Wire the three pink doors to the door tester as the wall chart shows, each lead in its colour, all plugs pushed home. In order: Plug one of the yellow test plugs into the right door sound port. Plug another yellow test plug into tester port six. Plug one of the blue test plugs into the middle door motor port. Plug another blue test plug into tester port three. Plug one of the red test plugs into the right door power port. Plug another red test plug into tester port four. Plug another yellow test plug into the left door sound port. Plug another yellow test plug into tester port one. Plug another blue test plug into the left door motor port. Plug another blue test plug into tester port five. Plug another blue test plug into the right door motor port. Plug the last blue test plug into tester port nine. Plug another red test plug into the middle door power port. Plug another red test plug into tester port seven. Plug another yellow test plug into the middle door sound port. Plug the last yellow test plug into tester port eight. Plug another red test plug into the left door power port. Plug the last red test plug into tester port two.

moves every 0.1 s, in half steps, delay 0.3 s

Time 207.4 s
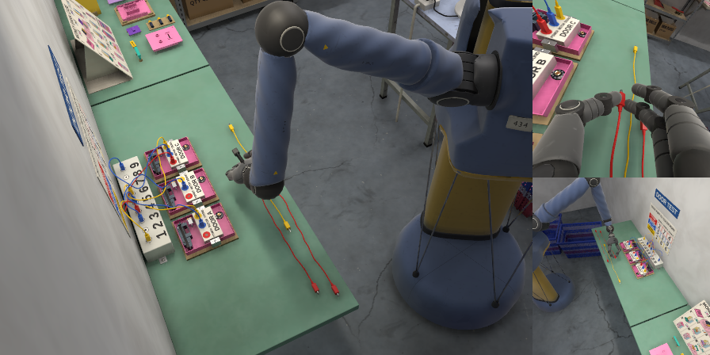C551 R453823525478566572589483543009t500489672i515526678m485514678e498662491

R476470495465526508500
R474470492463528508500
R472470492463528510500
R470472492461528510500e518484601
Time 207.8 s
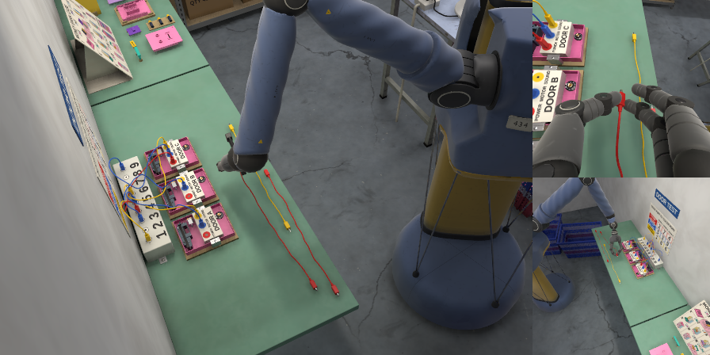C551 R448817523486581557596497528009t500489672i515526678m485514678e503652511

R471476490461528510500
R469476488459530512500
R465478488459530512500
R465482488459530510500
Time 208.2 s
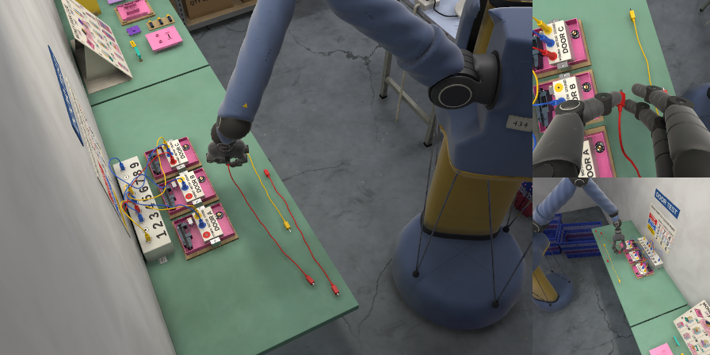C551 R442813521490592538599508509009t500489672i515526678m485514678e507647528

R467486486459530510500
R467488486459530512500
R467490486459530512500
R465494484457532511500e511534583
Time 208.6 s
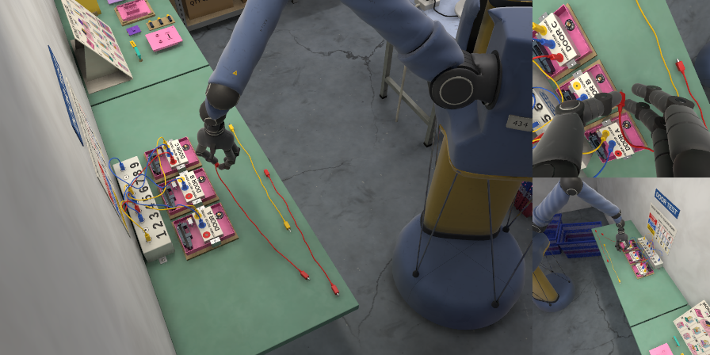C551 R433809516488599509597514479009t500489672i515526678m485514678e512649558

R461500484455534513500e509518549
R457506479453534513500e502514526
R457512477453534513500e491520515
R453532477465526510500e468542504
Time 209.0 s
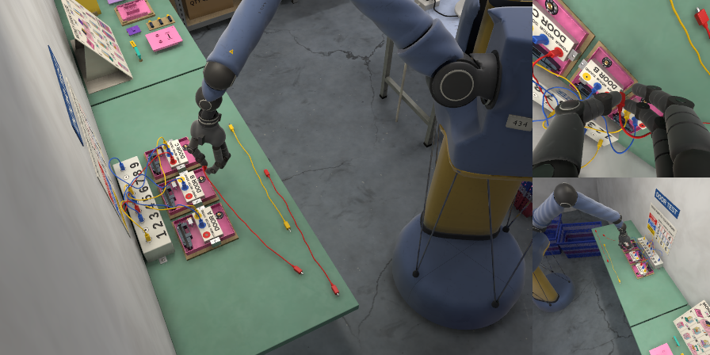C551 R425808512479596483587511453009t500489672i515526678m485514678e516653575

R447554475482512507500e442564495
R459562478492504504500e440568490
R479552489
R496528496
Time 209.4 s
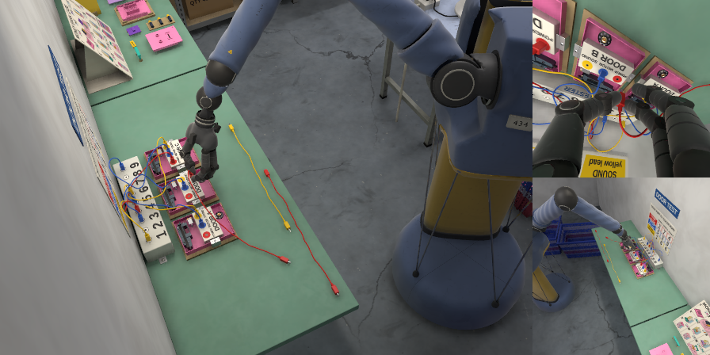C551 R414815507468588465577502436009t500489672i515526678m485514678e511660576

R502508498
hold
R502498502
hold
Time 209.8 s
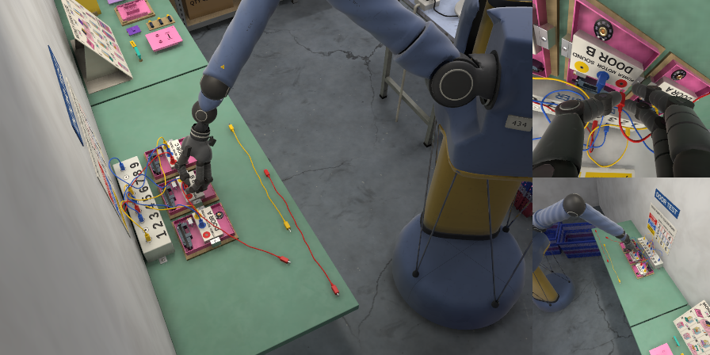C551 R411823505468587464576502435009t500489672i515526678m485514678e506666575

hold
Ri500493502
Ri500485495
Ri500485495
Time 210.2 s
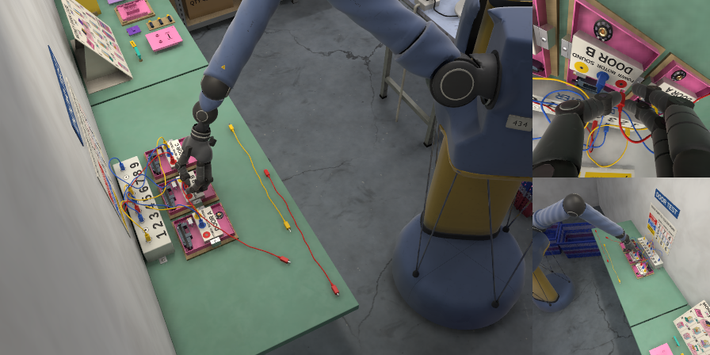C551 R411823505467587464576502435009t500489672i515526678m485514678e506666575

Ri500485494
Ri500486493
Ri500486494
Ri500489495
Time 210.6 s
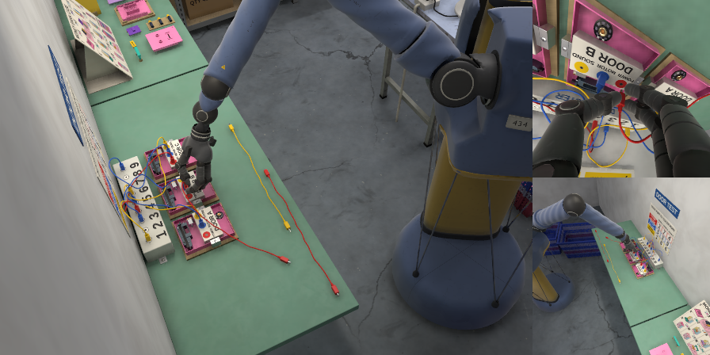C551 R411823505467587464576502435002t500489672i515513675m485514678e506666575

hold
hold
R502502500
R502508502500500498500
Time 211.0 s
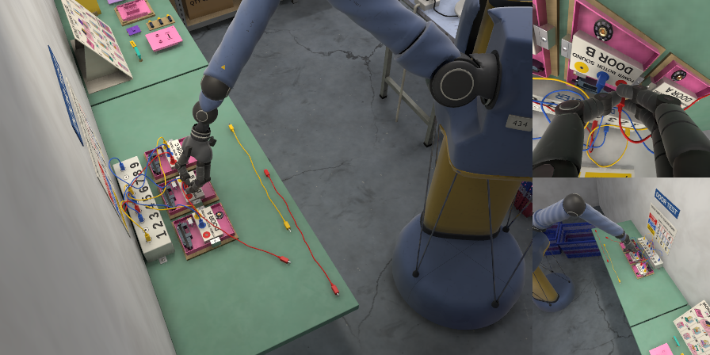C551 R411823505467587464576502435000t500489672i515501670m485514678e506666575

R502512502
R502510500
R502506498
R500504498
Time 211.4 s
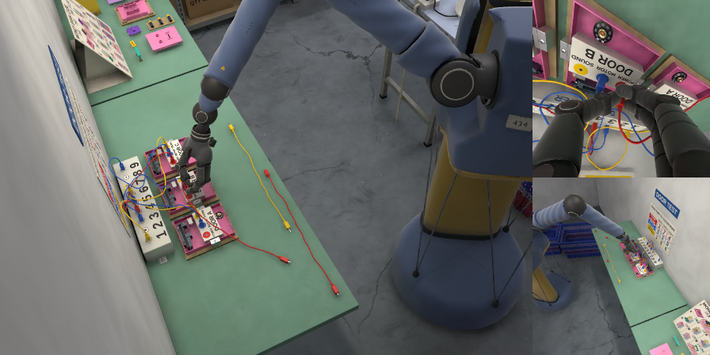C551 R411825505468588464576501435000t500489672i515500670m485514678e505667575

R500504498
R500506498
R500506500
R500506500
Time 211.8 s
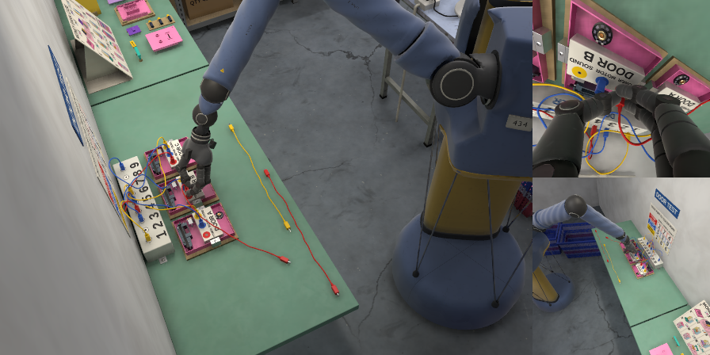C551 R410826505468588464576501435000t500489672i515500670m485514678e504668575

hold
hold
hold
R500496500
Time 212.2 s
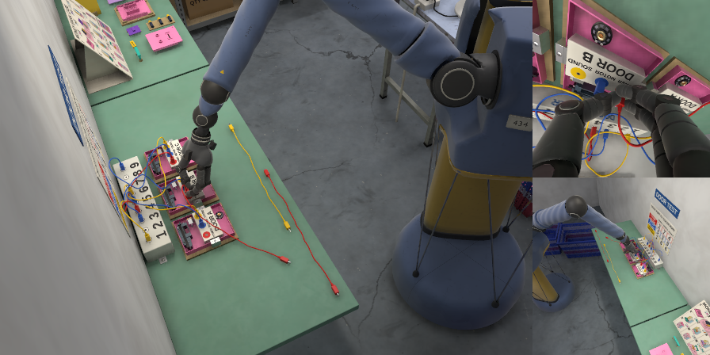C551 R410827505468588464576502435000t500489672i515500670m485514678e503669574

R500490500500500500500
R502486500
R502484500
R502484500
R502486500
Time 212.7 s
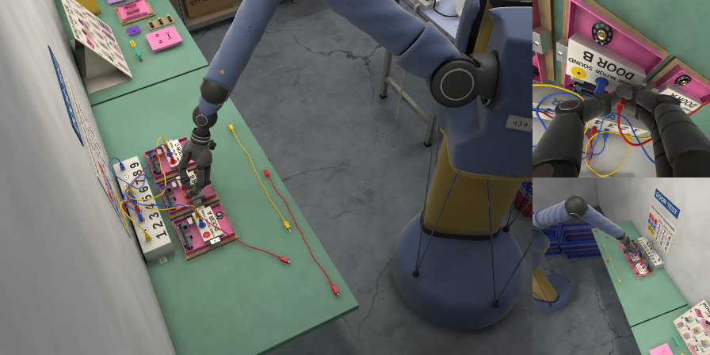C551 R410826505468588464576502435000t500489672i515500670m485514678e504668575

R502488500
R502488500
hold
hold
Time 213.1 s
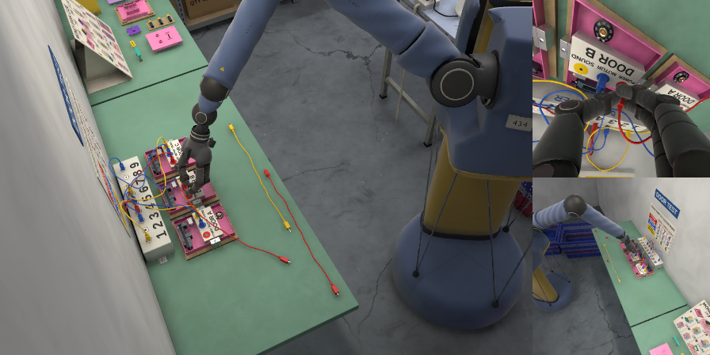C551 R410824505468588464576502435000t500488672i515500670m485514678e505667575

hold
Ri500508505
R502496500i500515507
hold
Ri500512503
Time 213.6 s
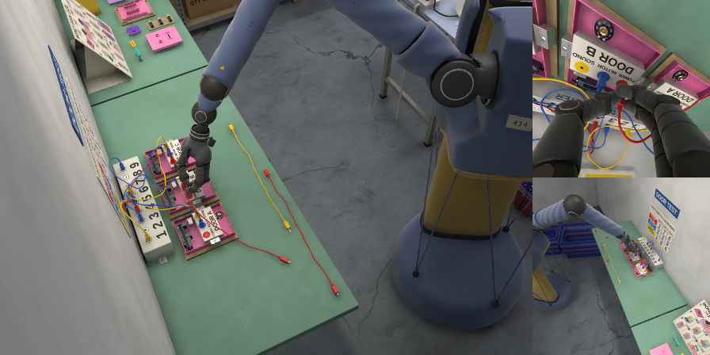C551 R410823505468588464576502435000t500489672i515501671m485514678e505666575

Ri500511502
Ri500511502
Ri500509501
hold
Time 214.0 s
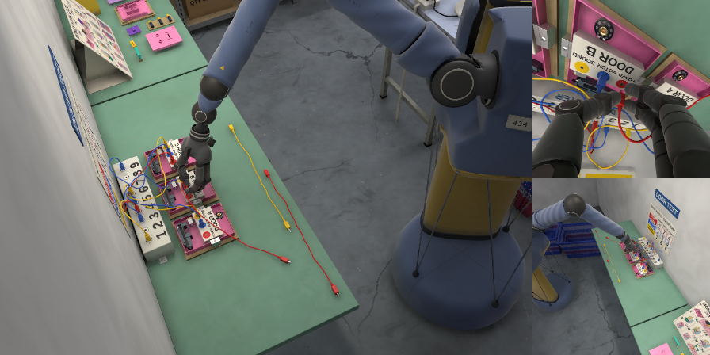C551 R410823505468588464576502435005t500489672i515518677m485514678e505666575

hold
hold
Ri500492501
Ri500485495
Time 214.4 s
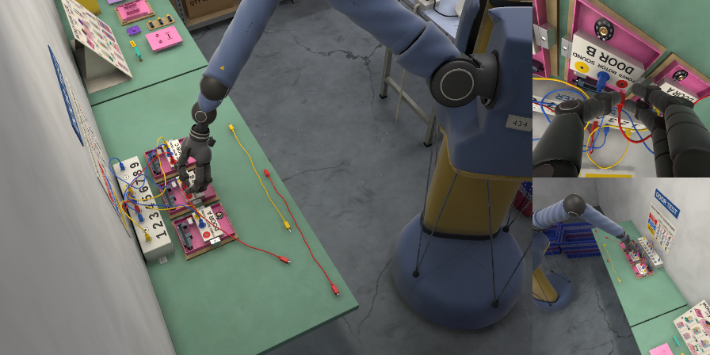C551 R410823505468588464576502435009t500489672i515526678m485514678e505666575

Ri500485495
Ri500485494
Ri500486494
Ri500487494
Ri500490495
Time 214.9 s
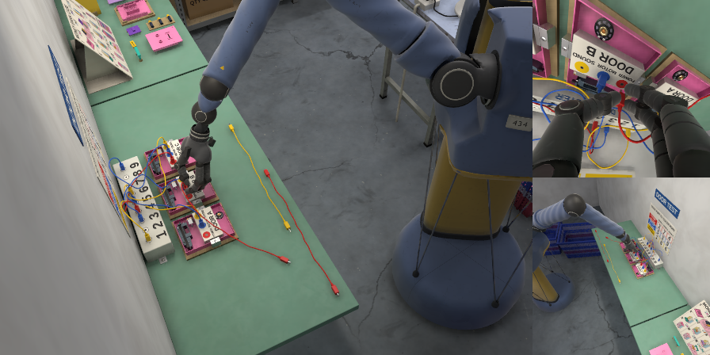C551 R410823505468588464576502435001t500489672i515511674m485514678e505666575

hold
hold
R506502502502500500500
R508506502
R506506500502500500500
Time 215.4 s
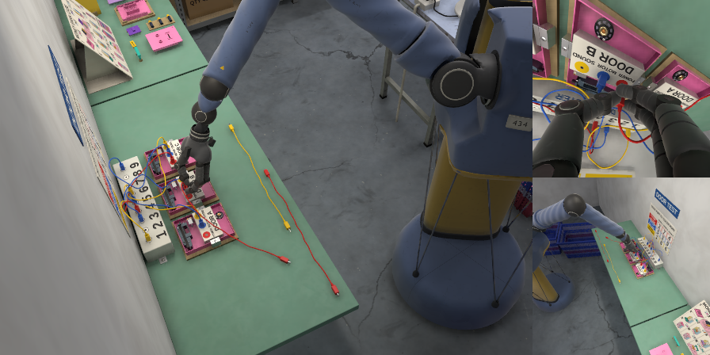C551 R410823505468588464576502435000t500489672i515501669m485514678e505666575

R504506500
R502506500
R500504500
R498504498
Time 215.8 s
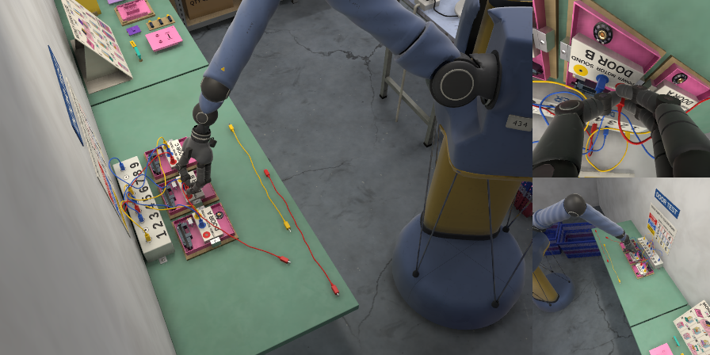C551 R411825505468588466576503435000t500489672i515501669m485514678e505667574

R500504498
R502506498
R502506500
hold
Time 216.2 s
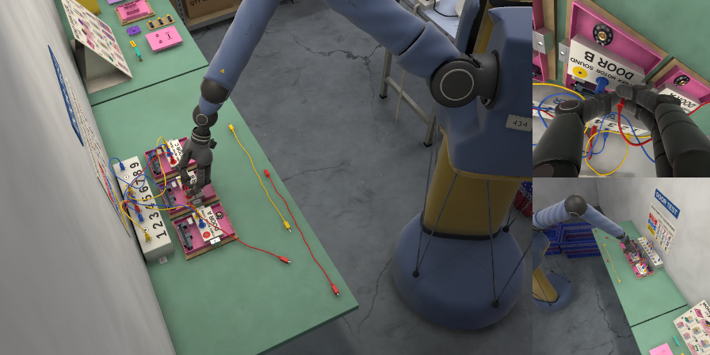C551 R410826505468588466576503435000t500489672i515501669m485514678e504668574

hold
R500504500502500498500
R500508500502500496500
R500510500504500496500
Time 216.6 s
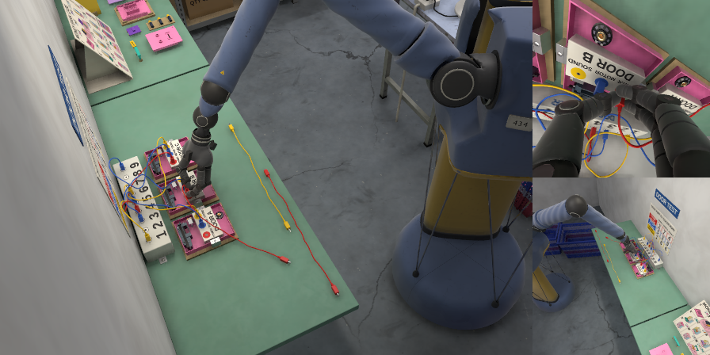C551 R410827505468588466576503435000t500489672i515501669m485513678e503668574

R498512500504500496500
R498514498502500496500
R498516500502500496500
R498518500
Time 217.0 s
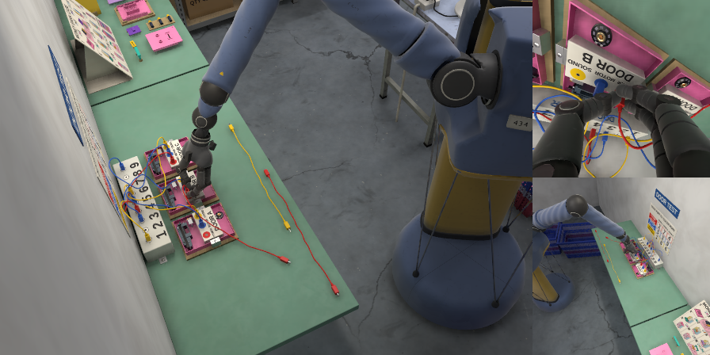C551 R411828505469589467576503436000t500489672i515501669m485514678e502669572

R498520500
hold
hold
hold
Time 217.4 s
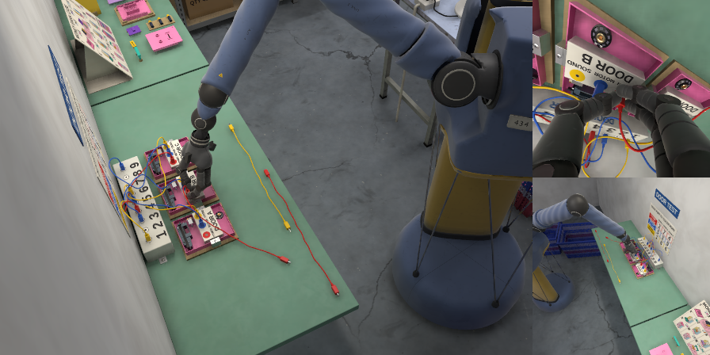C551 R411829505470590469576503435000t500490671i515501669m485514678e501669571

R500502498500498498500t500487506i500519508m500507500
R504492496500498500500t500485507m500509500
R508478500t500483507i500517507m500509500
R514462507t500483506i500516507m500505501
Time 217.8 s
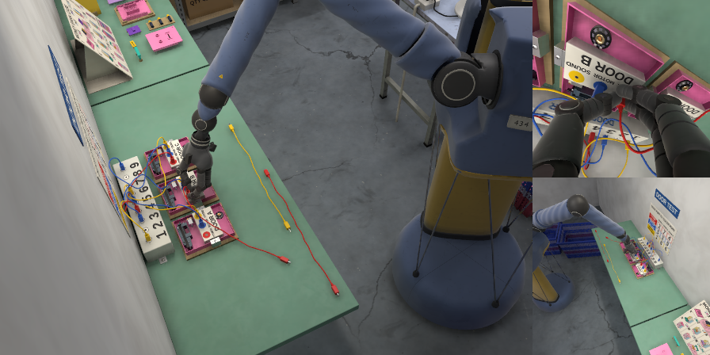C551 R411829505469590469576504435000t500490671i515501669m485514678e501669571

R521434513i500508503m500500501
R533412512498502498500t500492502i500502501m500498500
R551404493499506488500t500500499
R564414472502510474500t500506498
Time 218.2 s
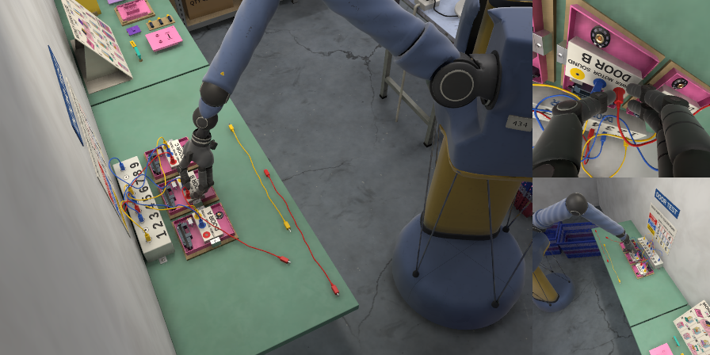C551 R413824505469590469577504436025t500474678i515521678m485523678e507663573

R567438454502514460500t500508497i500499499e508472468
R566460444501518452500e486494463
R564478440501518448500t500503499
R566486438501518448500
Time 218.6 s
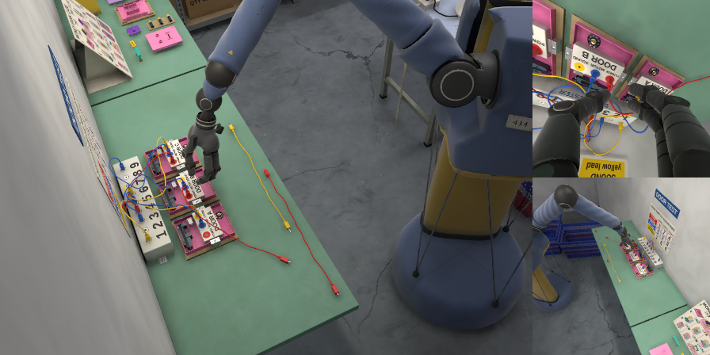C551 R424806503479593471573495431025t500474678i515522679m485521678e516651572

R568492436501520448500
R570496436501520448500
R568502436501520446500
R568508438501518446500
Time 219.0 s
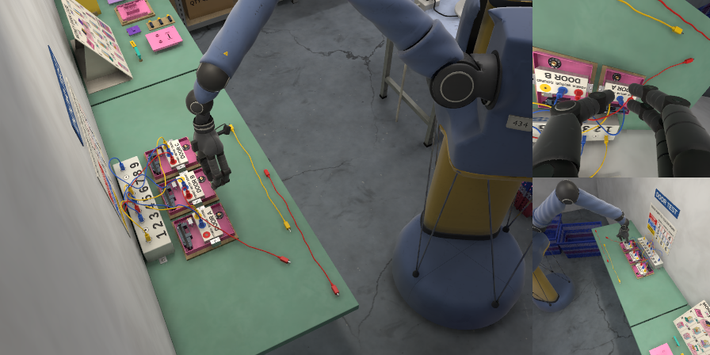C551 R439802490509596472556472422021t500478676i515521678m485521678e511654567

R566514436501518448500
R566518436501520448500
R564522438501520448500
R562526440499520448500
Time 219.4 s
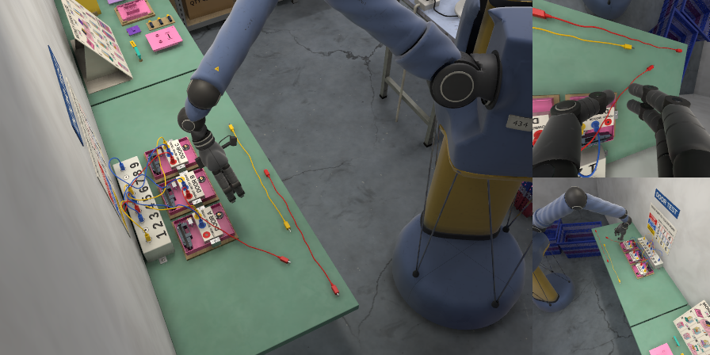C551 R454803477540587470530457415020t500478676i515521678m485521678e500667566

R560532439499520450500e448616505
R560538439499518450500e454606495
R555544445501518454500e460604494
R549550449501518458500e464610494
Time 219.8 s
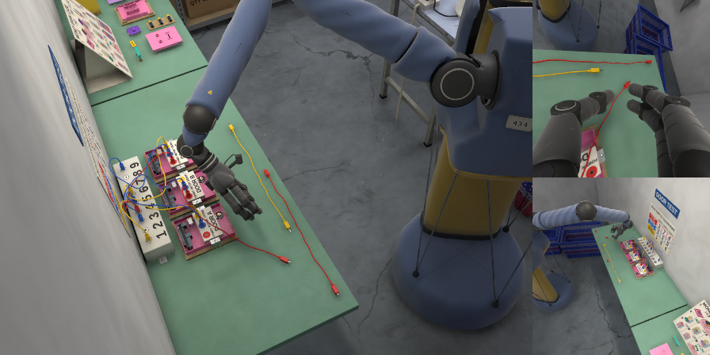C551 R467808463564567463499452412020t500478676i515521678m485521678e489689568

R543560454500512470500e469598490
R536574460499506484500e470586472
R524570471
R513554487
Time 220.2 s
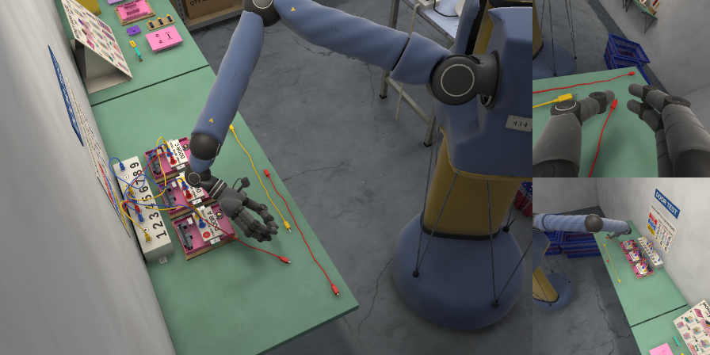C551 R479818451577544455474457413020t500478676i515521678m485521678e482709567

R504530498
hold
hold
hold
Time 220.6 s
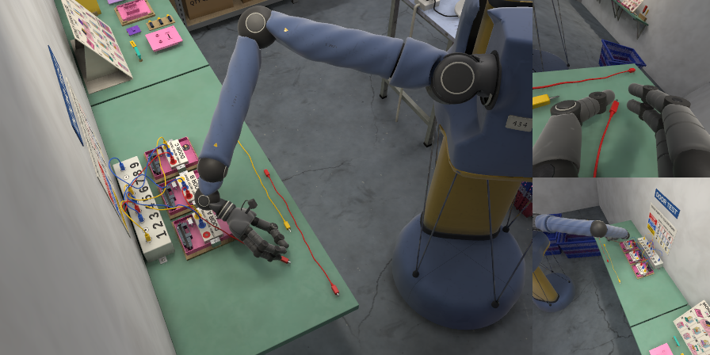C551 R483832446579541454471458414020t500478676i515521678m485521678e479718562

R502506498500502500500t500501500i500499500m500499500
R502516494t500502500
R502518496t500507497i500495498m500494498
R502516500t500502500i500499500m500498500
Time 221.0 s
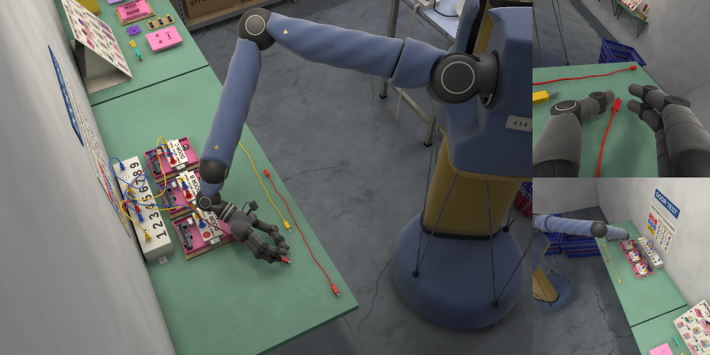C551 R483832446579541454471458414020t500478676i515521678m485521678e479718562

R504512502t500506498i500495499m500495499
R504510502t500498501i500501501m500501501
R502506502t500504499i500497499m500496499
R500504500t500497502i500501501m500502501
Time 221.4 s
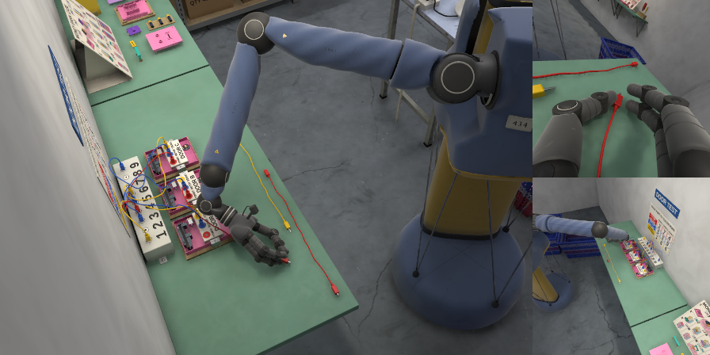C551 R483837445578541453470458414013t500482675i515518677m485517677e478721560

R502502500i500501501
R502500502t500496502
Rt500495501
Rt500494502
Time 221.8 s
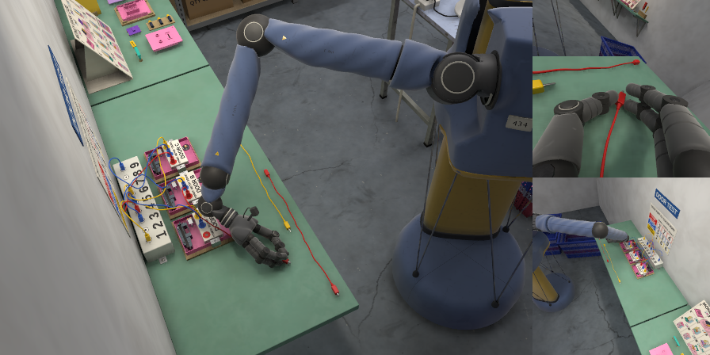C551 R483838445578541453470458414011t500484675i515517678m485517678e478721560

Rt500498501i500508500m500489497
Rm500485494
Rt500517494i500507500m500485494
Rt500519491m500485493
hold
Rt500515492m500484493
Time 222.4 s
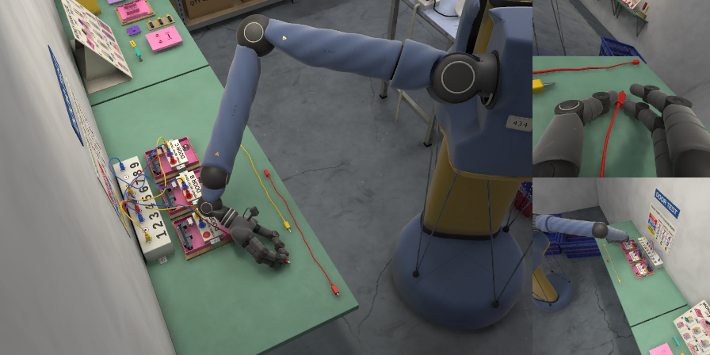C551 R483838445578541453470458414011t500485675i515525678m485512676e478721560

Rt500513494m500482492
hold
hold
hold
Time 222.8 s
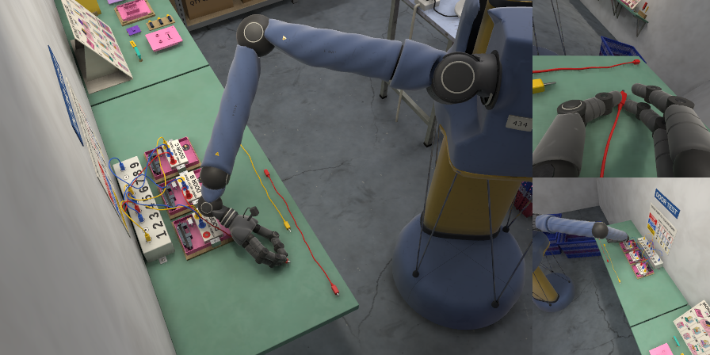C551 R483838445578541453470458414008t500490673i515526678m485515677e478721560

R498478504
R490456507500500502500
R473434518499496510500e511470519
R456422529501492520500e513458515
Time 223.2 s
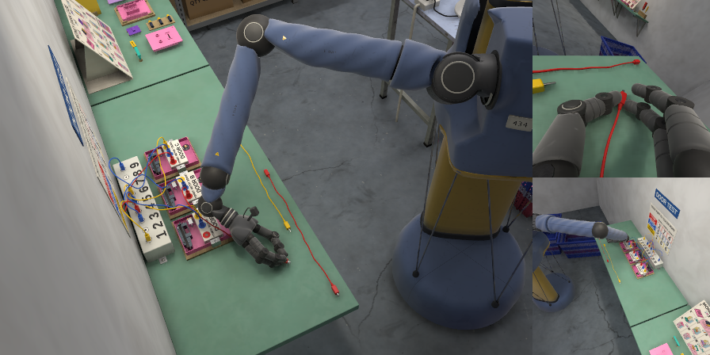C551 R482837445578541453470458414008t500489674i515526678m485515677e478721560

R440422538500486532500e514442507
R431428544502482538500e511436487
R425438546501480542500e508442474
R421442547501480542500e507446476
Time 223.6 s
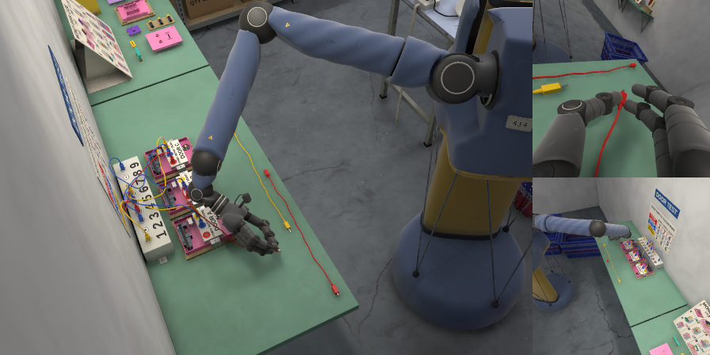C551 R473823451574551456480454413008t500490674i515526678m485515677e482710565

R423450551503480544500e510444475
R421454553503480544500
R421460555503478544500
R419464555503480544500
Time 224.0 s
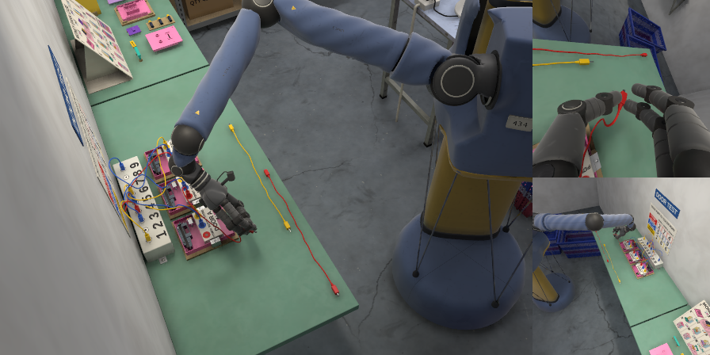C551 R456812461560573466506453412008t500490673i515526678m485515677e485697564

R417468555503480544500
R416470557501482544500
R416474557501482544500
R416476557501482544500
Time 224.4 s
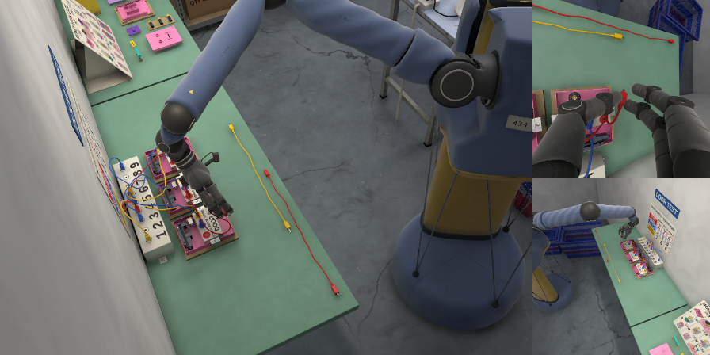C551 R437806473538589474533461414008t500490673i515526678m485515677e491681561

R414480557501482544500
R414482559501482544500
R414486559501482546500
R414490559501482546500
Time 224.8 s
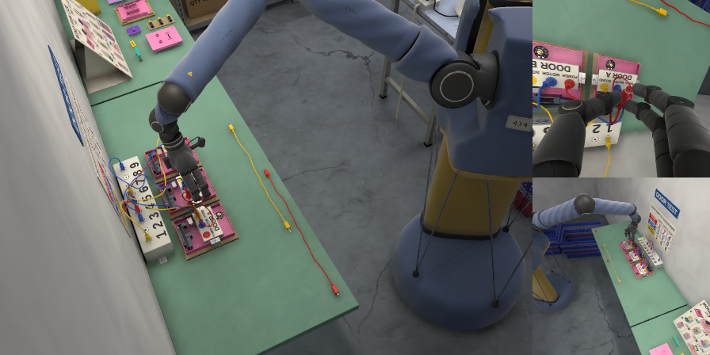C551 R418801485512597478555475420008t500490673i515526678m485515677e497671563

R414494559501482546500
R412498559501482544500
R408502559500484540500e495518516
R404508558500486534500
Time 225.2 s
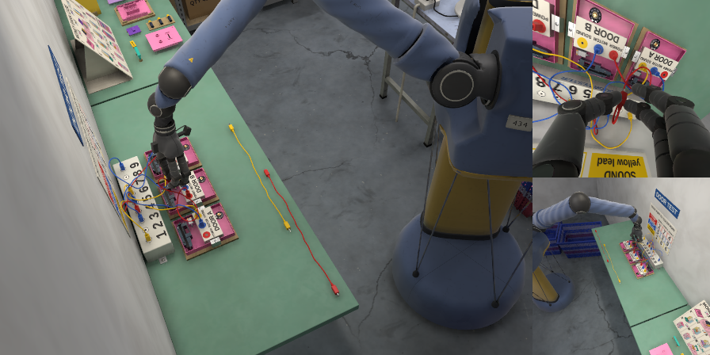C551 R398800497484596479570496429008t500490673i515526678m485515677e501667568

R400516558501492524500
R401526554
R411542543
R428558530
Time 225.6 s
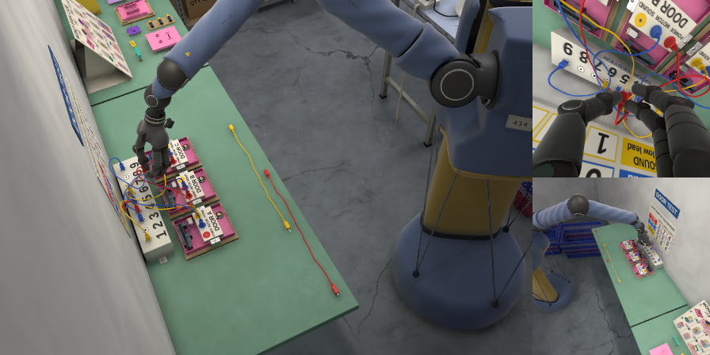C551 R377801509465591477576513436008t500490673i515526678m485515677e500672570

R457556515
R482544503
R498522500
hold
